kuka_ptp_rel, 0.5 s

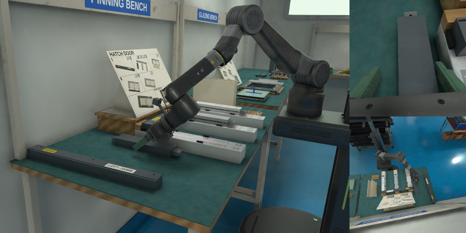R joints -53 70 54 119 -42 96, 570 522 812, 73 0 -69, 0 -100 0, 92. Torso joints 483. Base. Camera 45 1375 1202, 41 -87 -28, -90 -44 4

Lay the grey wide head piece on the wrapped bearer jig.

PTP_REL {A1 0.37, A2 1.04, A3 -1.01, A4 -0.40, A5 0.27, A6 0.16}
GRIP(51.7)
